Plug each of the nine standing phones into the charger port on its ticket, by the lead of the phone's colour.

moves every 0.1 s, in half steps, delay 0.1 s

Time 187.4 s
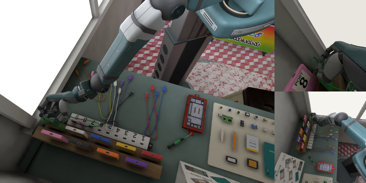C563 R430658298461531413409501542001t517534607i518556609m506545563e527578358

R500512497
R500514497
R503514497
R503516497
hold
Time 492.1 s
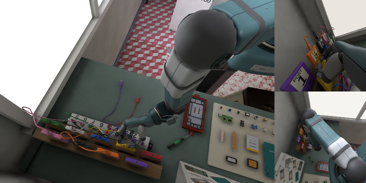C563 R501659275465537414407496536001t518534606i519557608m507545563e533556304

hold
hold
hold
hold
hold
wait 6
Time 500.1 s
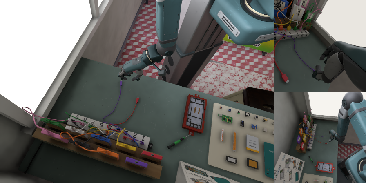C563 R509676342489598486402487489010t518529607i518564608m506543574e534540354

B515502561
B512502549
R500498500 B509502535
R498498501 B505501519
B503501503
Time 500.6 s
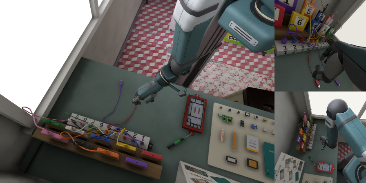C563 R521676322491598484405487473010t518529607i518564608m506543574e543540338

R498500501 B505501488
B512501472
R502500499 B519501457
R502500499 B524500442
B528499430
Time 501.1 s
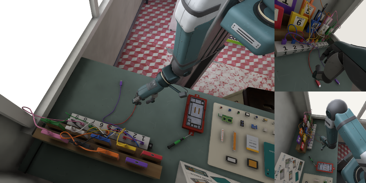C563 R519676325490598485403487480010t518529607i518564608m506543574e543540339

B531499423
R499500501 B533498420
R500500500 B533498419
B531498424
B527498432
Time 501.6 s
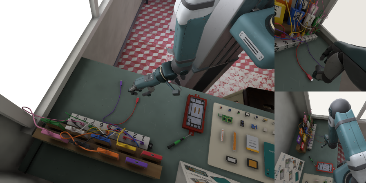C563 R515676336486598489401487507010t518529607i518564608m506543574e542540344

B523499442
R500500500 B518499456
B512499471
R500500500 B505500486
R500500500
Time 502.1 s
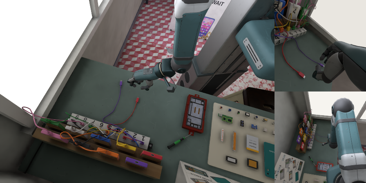C563 R514676344484598491404487523010t518529607i518564608m506543574e542540347

hold
hold
hold
hold
hold
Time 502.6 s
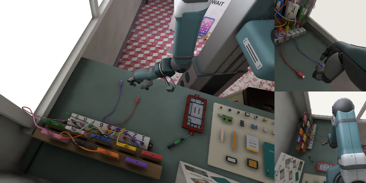C563 R514676344484598491403487523010t518529607i518564608m506543574e542540347

R484512514505498498500
R467526528511494497500
R454538541516492495500
R446542551518490496500
R443544553519490494500
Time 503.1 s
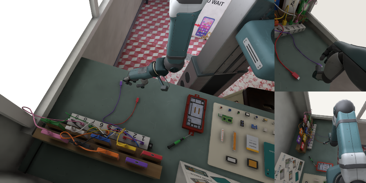C563 R507682351487599499402488517010t518529607i518564608m506543574e541546351

R444544552519488494500
R455536542516490495500
R468524531511494497500
R484512517505496498500
R495504506
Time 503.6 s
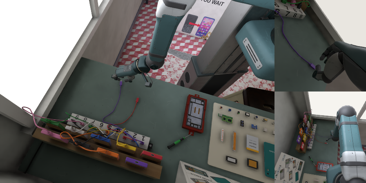C563 R495691362492599511401491507010t518529607i518564608m506543574e540554356

hold
hold
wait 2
R499516497
R497532496499500502500
R496540495
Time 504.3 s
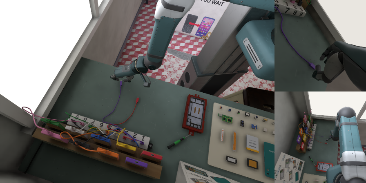C563 R494695362491599511401490507010t518529607i518564608m506543574e540558355

R497538496
R499530497
R498518499
R500510500
R500506500
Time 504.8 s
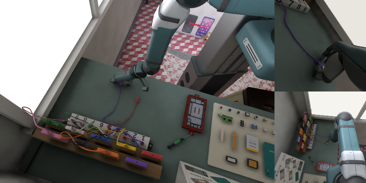C563 R494702361491599511401490507010t518529607i518564608m506543574e539565355

hold
Rt500504500i501495500
hold
Rt500504500i500495500
R500502500i500495500
Rt500502500i500495499
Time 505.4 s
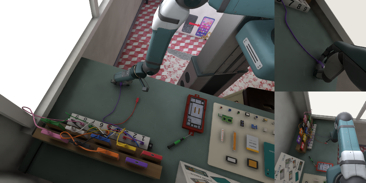C563 R494702361491599511401490507003t518533606i518560608m506543574e539565355

Ri500499499
Rt500499499i500498498
Rm500500497
Rt501500500i500497499
Rm500500497
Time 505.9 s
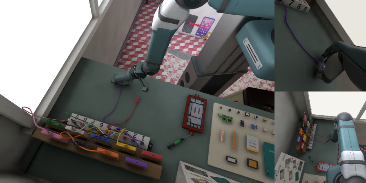C563 R494702361491599511401490507002t517533605i518557607m506544572e539565355

Ri500498500m500500497
Rt500501500
hold
R500502500502498501500t500502499i501497498
R500504500511488501500t500505498i501493497m500500499
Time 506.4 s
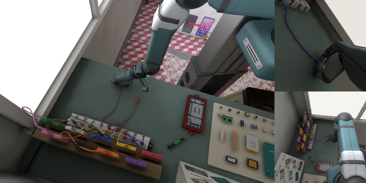C563 R494702361491599511401490507001t518534606i518557608m506544569e539565355

R500504500521478499500t501509495i502490494m500501498
R500504500523474499500t501510495i502489494m500500497
R500504500524474501500t501511495i503488494m500500497
R501504498525474504500m500500497
R503506499525474504500
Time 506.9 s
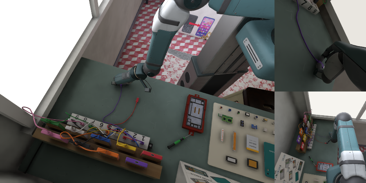C563 R493702362486595527402490485001t518534606i524556608m506544565e539566354

R503508499527474505500
R504508500527474505500i494491495m500501499
R506510501529476506500
R504510502528476508500t504512493
R501508503528478510500
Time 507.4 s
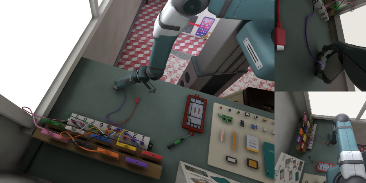C563 R493701361472586544408491461001t517534606i521556607m506545563e539569352

R500506504526480511500
R500506504517488507500
R500508504508496502500
hold
hold
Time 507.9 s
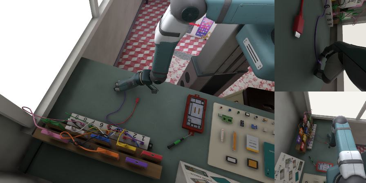C563 R493701362462576552414492449001t518534606i521557608m506545563e539572351

hold
R501478503494504499500
R503450499488510498500
R505434491479514501500
R510434485472518501500
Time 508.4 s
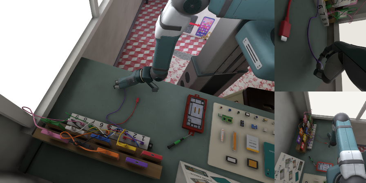C563 R494693361465581547411488456001t518535606i521556608m506545563e539563351

R512440481469520504500
R512452481470520505500t503512494
R514458482470520505500
R515462481470520505500
R515464481469520507500
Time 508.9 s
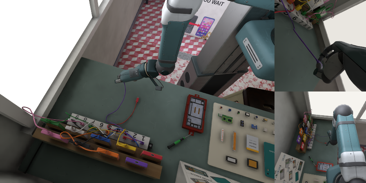C563 R498679354469591527406474481001t519535606i521556608m506545563e540550350

R514464478469520507500
R515464476468518506500
R513466475469518507500
R514466473469518508500
R516466470469516508500
